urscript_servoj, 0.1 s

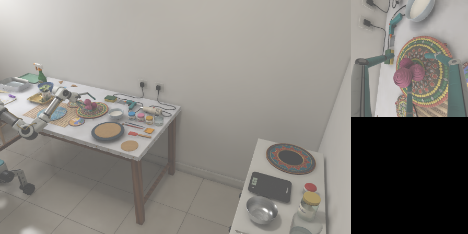R joints 10 62 44 101 -128 77 18, 623 -677 27, 68 -33 -66, -55 37 -75, 100, tips 0 -56 200, 48 28 199, -49 28 199. Torso joints 124. Base. Camera -948 -2111 1160, 78 34 -52, 41 -91 1
servoj([0.1746, 1.0784, 0.7698, 1.7605, -2.2400, 1.3415, 0.3067])
rq_move(110)
set_thumb([0.000, -0.056, 0.200])
set_index([0.048, 0.028, 0.199])
set_middle([-0.049, 0.028, 0.199])
set_torso([0.124])
set_base([0.000, 0.000, 0.0000])

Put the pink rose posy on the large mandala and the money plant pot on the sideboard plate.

servoj([0.1621, 1.0735, 0.8001, 1.7919, -2.2364, 1.3720, 0.3139])
rq_move(109)
set_index([0.049, 0.028, 0.199])
